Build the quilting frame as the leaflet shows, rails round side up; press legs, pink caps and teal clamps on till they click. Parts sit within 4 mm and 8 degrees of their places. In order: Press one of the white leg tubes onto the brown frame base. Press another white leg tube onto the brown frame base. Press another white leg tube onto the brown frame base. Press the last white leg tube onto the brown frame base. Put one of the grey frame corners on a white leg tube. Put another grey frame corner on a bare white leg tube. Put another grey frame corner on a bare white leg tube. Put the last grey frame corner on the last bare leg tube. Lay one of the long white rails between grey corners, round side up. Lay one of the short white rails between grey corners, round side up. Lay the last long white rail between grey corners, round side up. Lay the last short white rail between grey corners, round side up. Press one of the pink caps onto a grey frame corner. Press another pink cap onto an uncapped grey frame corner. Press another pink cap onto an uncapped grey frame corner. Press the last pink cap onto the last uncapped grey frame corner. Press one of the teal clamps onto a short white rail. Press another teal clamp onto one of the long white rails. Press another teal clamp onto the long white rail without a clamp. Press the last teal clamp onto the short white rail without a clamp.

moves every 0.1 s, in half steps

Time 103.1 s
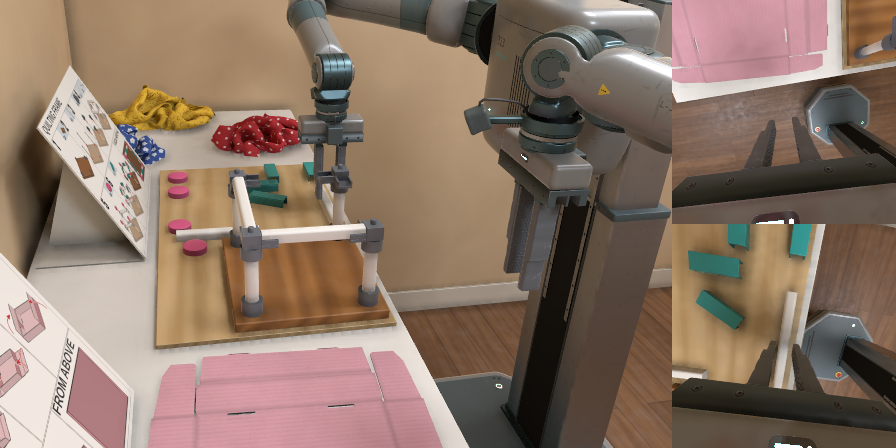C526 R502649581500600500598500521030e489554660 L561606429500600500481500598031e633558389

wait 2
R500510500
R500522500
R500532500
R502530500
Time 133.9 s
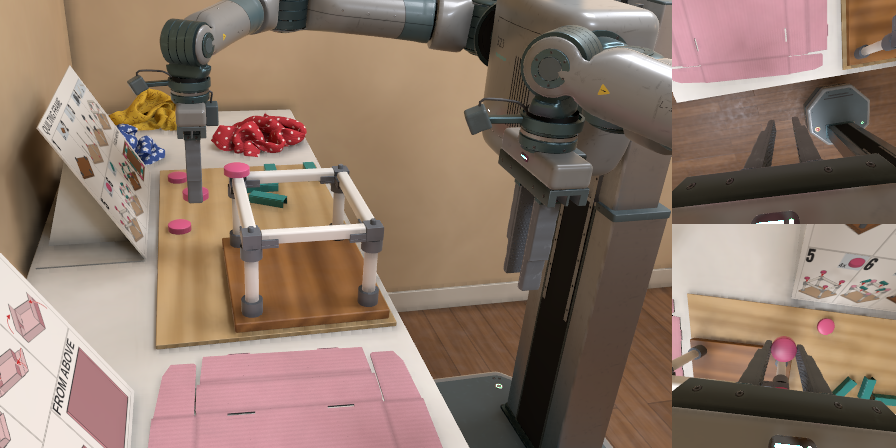C526 R443623524500600500482500598044e477551603 L561606429500600500481500598031e633558389

R572420381
R579442372
R582458364
R582464364e540478374
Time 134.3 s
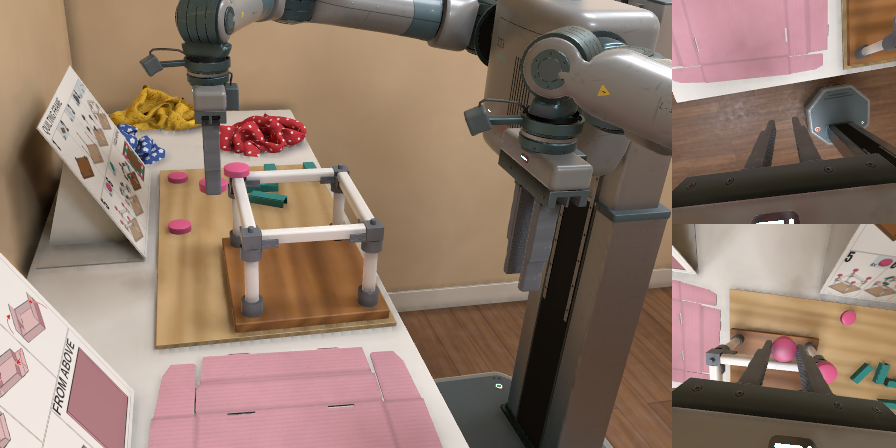C526 R455612503500600501481499598044e481545585 L561606429500600500481500598031e633558389

R579474370
R574480379
R564492398
R551502419
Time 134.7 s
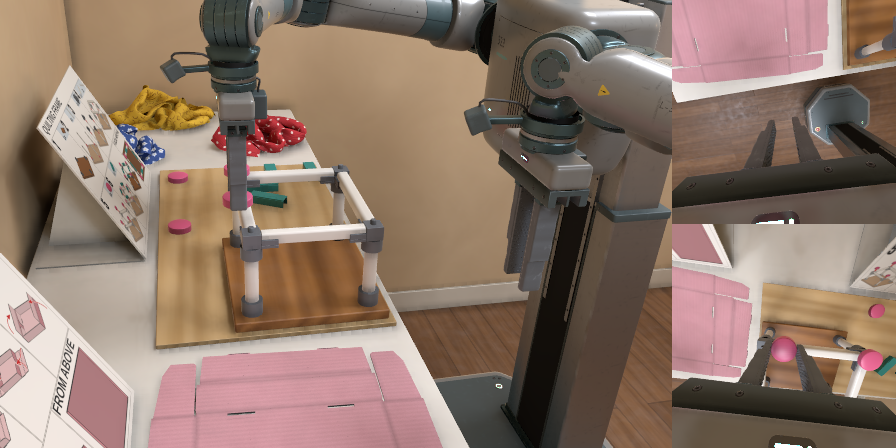C526 R468608482500600501481499598044e488543565 L561606429500600500481500598031e633558389

R534512447
R519518472
R509514489
hold
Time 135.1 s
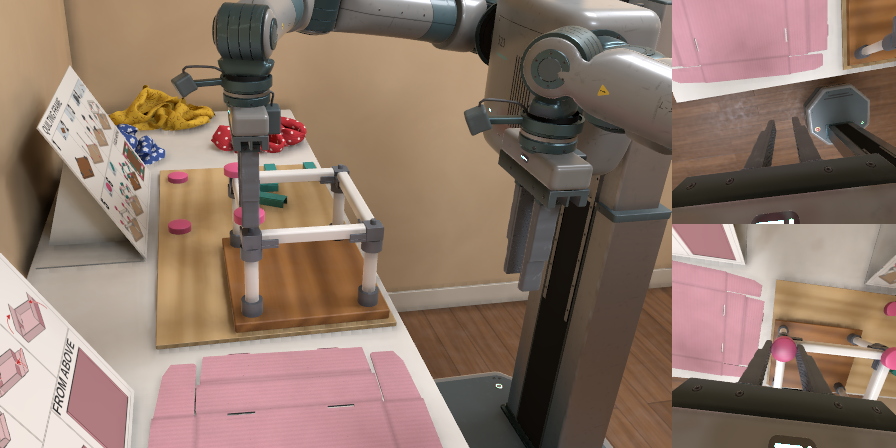C526 R472610475500600501482500598044e491545558 L561606429500600500481500598031e632558389

hold
hold
hold
R502502504
R504506504
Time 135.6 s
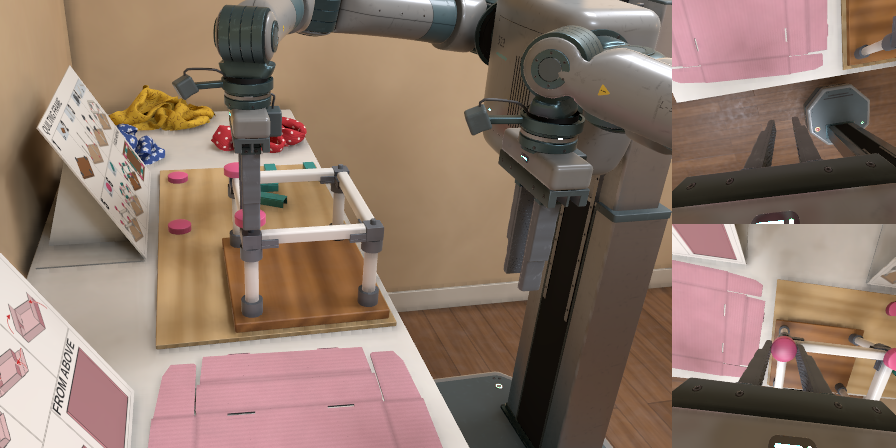C526 R472611474500600500481500598044e491545558 L561606429500600500481500598031e633558389

R504512504
R504512504
R504514504
R502512504
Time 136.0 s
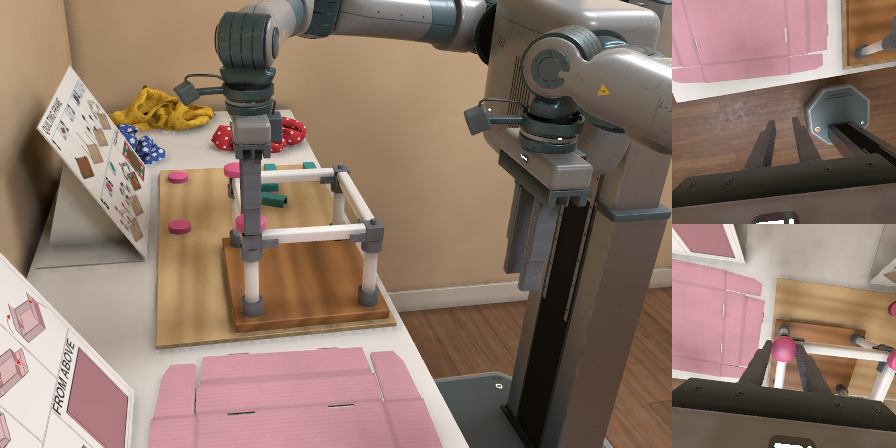C526 R472614474500600500481500598044e491546558 L561606429500600500481500598031e633558389

R502512504
R502512502
R502512502
R502514502
